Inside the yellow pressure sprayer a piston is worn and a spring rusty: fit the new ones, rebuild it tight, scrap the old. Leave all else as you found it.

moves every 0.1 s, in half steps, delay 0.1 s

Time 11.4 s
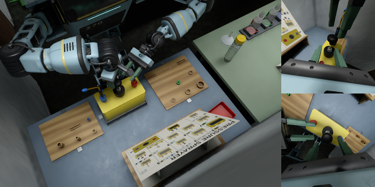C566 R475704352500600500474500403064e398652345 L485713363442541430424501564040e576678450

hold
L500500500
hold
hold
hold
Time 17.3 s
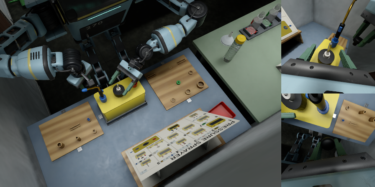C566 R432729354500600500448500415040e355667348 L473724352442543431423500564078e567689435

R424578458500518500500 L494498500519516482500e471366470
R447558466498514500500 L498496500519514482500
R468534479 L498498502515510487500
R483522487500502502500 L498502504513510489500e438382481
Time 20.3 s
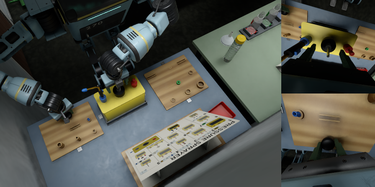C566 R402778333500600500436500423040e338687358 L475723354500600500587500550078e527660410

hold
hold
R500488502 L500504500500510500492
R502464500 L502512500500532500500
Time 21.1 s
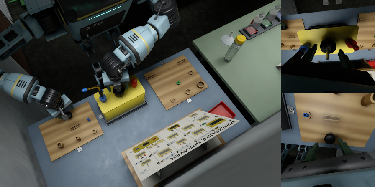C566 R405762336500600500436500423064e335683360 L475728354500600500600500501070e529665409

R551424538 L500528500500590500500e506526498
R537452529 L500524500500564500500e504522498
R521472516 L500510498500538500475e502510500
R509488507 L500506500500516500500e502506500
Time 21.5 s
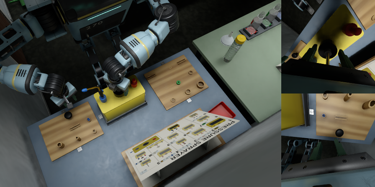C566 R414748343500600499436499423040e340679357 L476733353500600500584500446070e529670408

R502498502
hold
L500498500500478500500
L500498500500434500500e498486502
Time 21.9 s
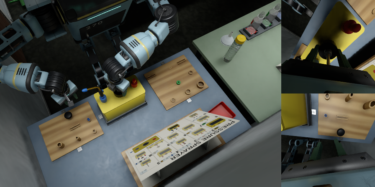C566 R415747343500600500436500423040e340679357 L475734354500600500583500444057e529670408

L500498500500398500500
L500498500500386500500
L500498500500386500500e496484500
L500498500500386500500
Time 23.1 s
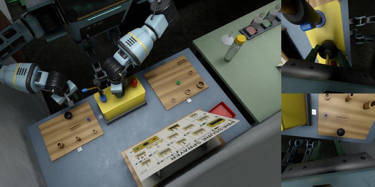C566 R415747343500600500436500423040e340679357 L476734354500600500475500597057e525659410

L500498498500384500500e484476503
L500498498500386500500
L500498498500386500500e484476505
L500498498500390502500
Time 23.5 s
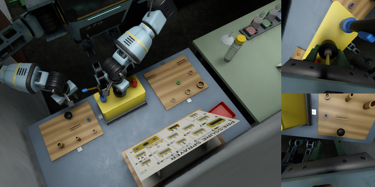C566 R415747343500600500436500423040e340679357 L476734354500600500411500545057e522654410

L500498498500394502500e496492502
L500498500500396502500e504502500
L500498500500394502500
L500498498500396502500e502498502
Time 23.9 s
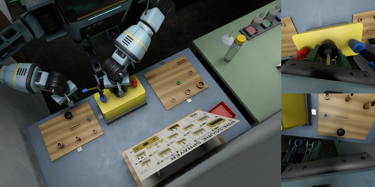C566 R415747343500600500436500423040e340679357 L476733354501600500405501469057e521653410

L500498498498396502500e506504500
L500498500498394502500
L500498500498398502510e506500501
L500498498498454502500
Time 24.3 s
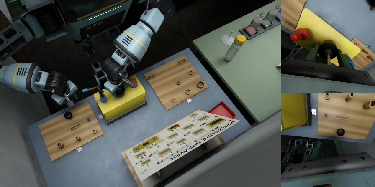C566 R415747343500600500436500423040e340679357 L475733354501600500454501411057e521653410

L500500500500540502500
L500500500500596500500
L500500500498612500500e516520497
L500500500498586500500
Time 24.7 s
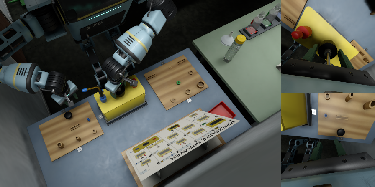C566 R415747343500600500436500423040e340679357 L475733353500600500429500430067e524657410

L500502502500540500500
hold
L500500500
L500500500500500500500
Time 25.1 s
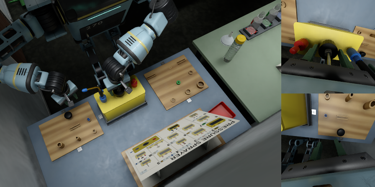C566 R415747343500600500436500423040e340679357 L476733354500600500412500452067e525658410

L498500498500530500500
L496500498500574500500e502514496
L496500498500604500500
L498500498500614500500e508520497
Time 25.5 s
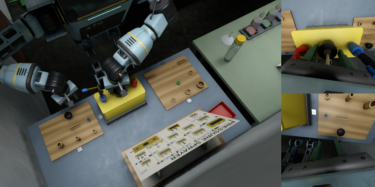C566 R415747343500600500436500423040e340679357 L475733353500600500400500497067e526661409

L500500500500614500500
L502500500500614500500e506516498
L500502500500614500500
L500500500498616500500e506514498
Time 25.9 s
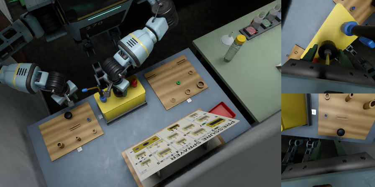C566 R415747343500600500436500423040e340679357 L475733353500600500431500573067e527665408

L500500500498616500500
L500500502500614500500e504510498
L500502500500614500500
L500500500498614500500
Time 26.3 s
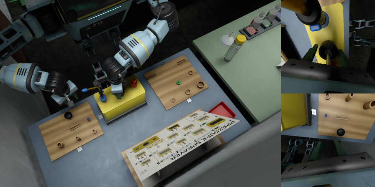C566 R415747343500600500436500423040e340679357 L475733353500600500510500600067e528668408

L500500500500614500500e504514500
L500500500500614500500
L498500500500614500500e502510500
L500502500498616500500
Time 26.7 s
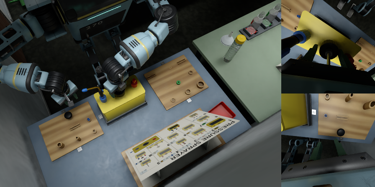C566 R415747343500600500436500423040e340679357 L475733353500600500581500559067e529671408

L500500500498616500500e502504500
L500500500500614500500
L500500500500614500500
L500502500500614500483e502510500
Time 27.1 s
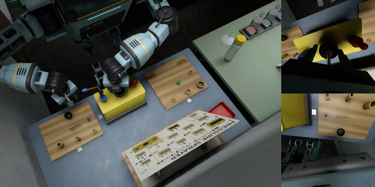C566 R415747343500600500436500423040e340679357 L475733353500600500598500478067e529673408

L500500500498586500500
L500500500500540500500
hold
hold
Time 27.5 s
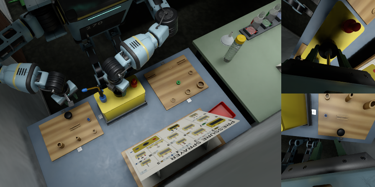C566 R415747343500600500436500423040e340679357 L475733353500600500582500443057e530674408

L500500500500470500500
L500498500500424500490e500490502
L500498500500394500500
L498498500500386500500
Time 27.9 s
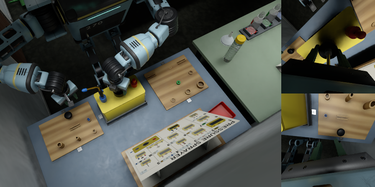C566 R415747343500600500436500423040e340678357 L475733353500600500599500486057e530673408

L498498500500386500500e498490500
L498498500500386500500
L498498500500384500500e496486500
L496498500500386500500
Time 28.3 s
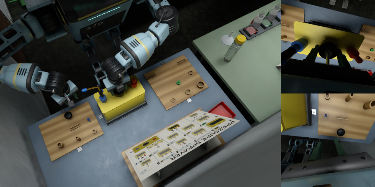C566 R415747343500600500436500423040e340679357 L476733353500600500576500565057e530671408

L496498498500386500500e492480501
L496498498500386500500
L496498498500386502500
L496500498500384502500e496486500
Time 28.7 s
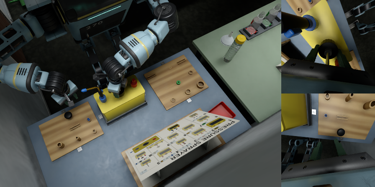C566 R415747343500600500436500423040e340679357 L475733354501600500502500600057e529668408

L496500498500384502500
L496500496500384500500e490484501
L496500496500386502500
L496500496500386502500e494484502
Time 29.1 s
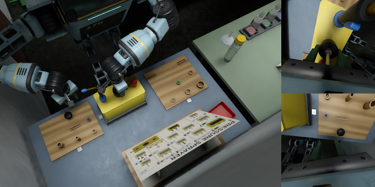C566 R415747343500600500436500423040e340679357 L475733354501600500426501567057e527664409

L498500494500386502500
L498500494500384502500e488476503
L498500496498384502500
L496500496498384500500
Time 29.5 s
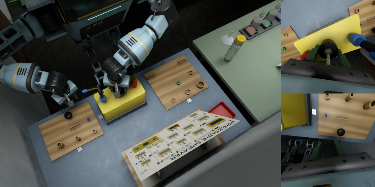C566 R415747343500600500436500423040e340679357 L475733354500600500401500489057e526660409

L496498496500386500500e486478503
L498498496498386500500
L498498496498386500500e484476503
L498498496498386502510
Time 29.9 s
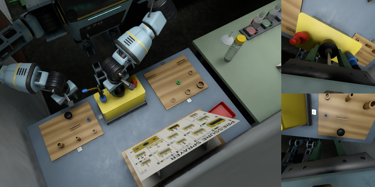C566 R415747343500600500436500423040e340679357 L475733354501600501442501419057e523656410

L500498496498442502500
L500500498500534500500e504502502
L500500500500566500500
L500500500500540500500
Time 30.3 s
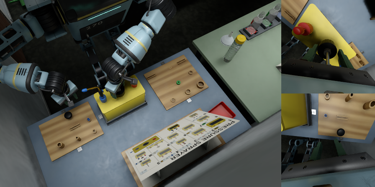C566 R415747343500600500436500423040e340679357 L475732353500600500443500418067e522655410

hold
hold
L500500500500546500500
L500500500498594500500e512514499
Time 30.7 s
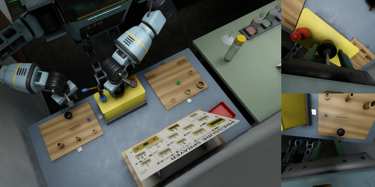C566 R415747343500600500436500423040e340679357 L475732353500600500430500429067e523657410

L502502500500612500500
L500500500500614500500
L500500500500616500500e510520497
L500500502500614500500
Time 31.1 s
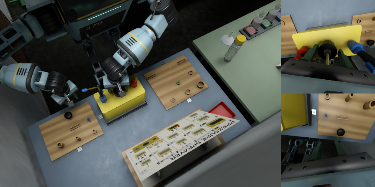C566 R415747343500600500436500423040e340679357 L475732353500600500400500505067e526661409

L500500502500614500500e508514499
L500502500498616500500
L500502500498614500500
L500502500500614500500e506518498
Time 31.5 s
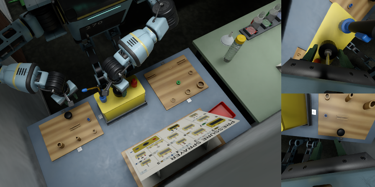C566 R415747343500600500436500423040e340678357 L475733353500600500438500578067e528665409

L500500500500614498500
L498500500500614500500e500508498
L500500500500614500500
L500498500498614500500
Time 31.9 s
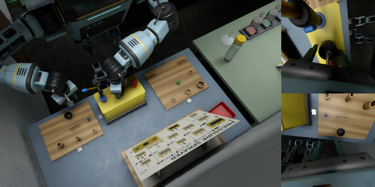C566 R415747343500600500436500423040e340679357 L475733353500600500518500598067e528668408

L500500500498614500500e506514500
L500500500500614500500
L500500500500614500500e500508498
L500500500500616500500
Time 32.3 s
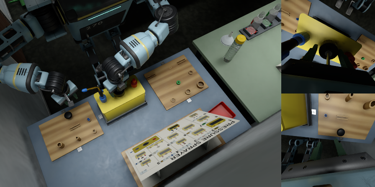C566 R415747343500600500436500423040e340679357 L475732353500600500586500552067e529671408

L500500500500616500500e502510500
L500502500500614500500
L500500500498614500500e502504500
L500500500498606500483
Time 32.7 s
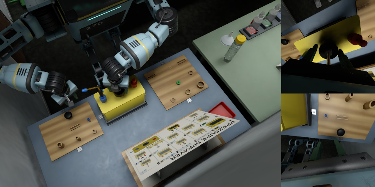C566 R415747343500600500436500423040e340679357 L475733353500600500595500470067e530673408

L500500500500568500500
L500502500500526500500
hold
L500502500500492500500
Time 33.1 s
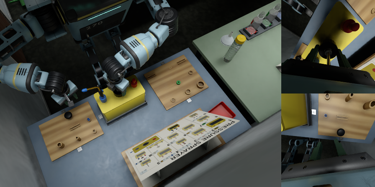C566 R415747343500600500436500423040e340679357 L475732353500600499582499442057e530674408

L500502500502452500500
L500500500502410500490e498488502
L500500500500388500500
L498500500500384500500
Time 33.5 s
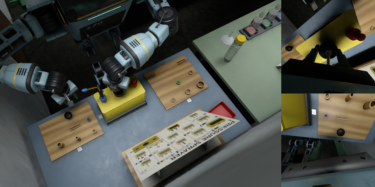C566 R415747343500600500436500423040e340679357 L475732353500600500600500494057e529672408

L498500500500384502500e496490498
L498500500500386502500
L496500500500386500500
L496500500500384500500e496488500
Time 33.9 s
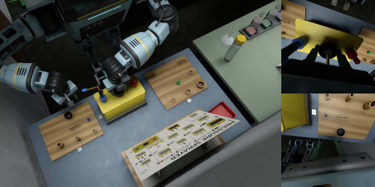C566 R415747343500600500436500423040e340678357 L476732353501600500571500571057e529670408

L496500498500386502500
L496500498500386500500e494484500
L496500498500386500500
L494500497500386500500e494486500
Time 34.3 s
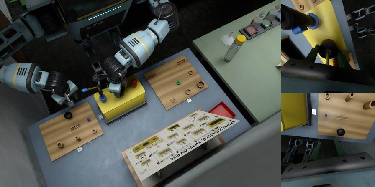C566 R415747343500600500436500423040e340679357 L476732354500600500494500600057e529667408

L496500496500384500500
L496500496500386502500e492480503
L498502496498386502500
L496502496498384500500
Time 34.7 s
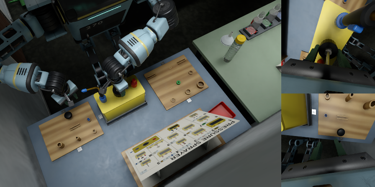C566 R415747343500600500436500423040e340679357 L475732354500600500421500561057e527663409

L496500494500386500500e490482503
L498500494500384502500
L498500494498384500500e490480503
L498500496498386500500
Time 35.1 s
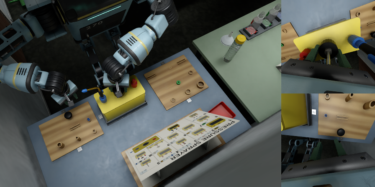C566 R415747343500600500436500423040e340679357 L475732354500600500402500480057e526660409

L498500494498386500500e486478503
L498500494500386500500
L498500494500384500500e482474505
L500500496498392500500
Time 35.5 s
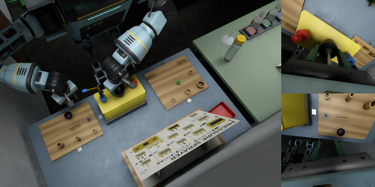C566 R415747343500600500436500423040e340679357 L475732354500600500449500414057e523655410

L500500496498432500500
L500500496498474500500
hold
hold
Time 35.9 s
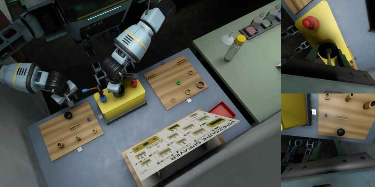C566 R415747343500600500436500423040e340679357 L475732354500600500478500402057e521653410

L500500496498552500510e506506500
L500500496498602500500
L500500498500622500500e518526497
L500500500500622500500
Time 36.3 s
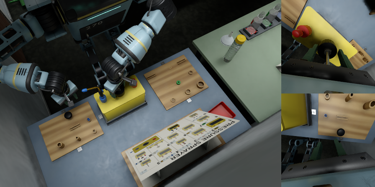C566 R415747343500600500436500423040e340679357 L475732353500600500428500431067e524657410

L500500500500620500500e512522497
L502502500500620500500
L500500500498620500500e510514499
L500500500500622500500
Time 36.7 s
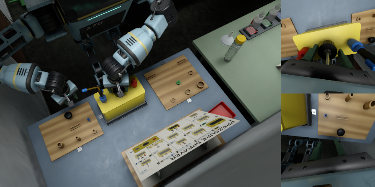C566 R415747343500600500436500423040e340679357 L475732353500600500401500513067e526661409

L500500500500622500500
L500502500500622500500e506516498
L500500500500620500500
L500500502500620500500
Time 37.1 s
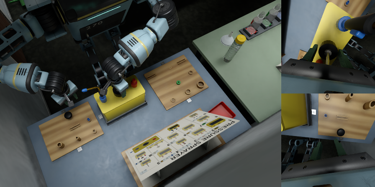C566 R415747343500600499436500423040e340678357 L475732353500600500448500586067e528665409

L500502500500622500500e506516500
L500500500498622500500
L500500500498622500500e506514500
L500500500500620500500
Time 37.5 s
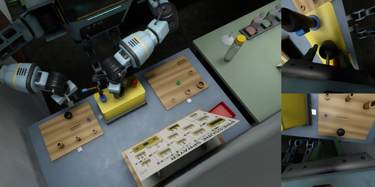C566 R415747343500600500436500423040e340679357 L475732353500600500535500594067e529669408

L500500500500620500500e500508498
L500500500500620500500
L500500500498622500500
L500500500498622500500e502512498
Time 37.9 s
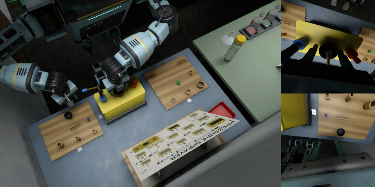C566 R415747343500600500436500423040e340679357 L475732353500600500595500532067e530672408

L500500500500618500500
L500500500500610500483e500502500
L500502500500574500500
L500500500
